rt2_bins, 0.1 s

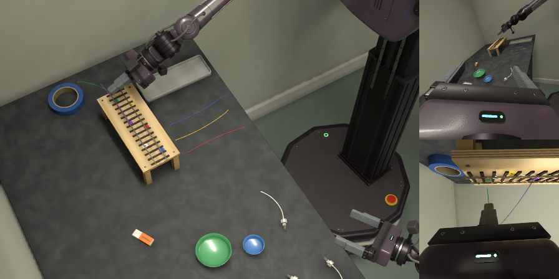R 695 -395 1001, 92 -9 -39, 6 100 -7, 0. L 477 367 1065, 41 -91 -7, -84 -35 -41, 110. Base. Camera 1132 741 2604, -30 -44 -85, -80 60 -3

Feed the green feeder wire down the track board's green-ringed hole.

0 128 128 125 131 115 126 255 128 128 128 128 128 128 0 128 128 128
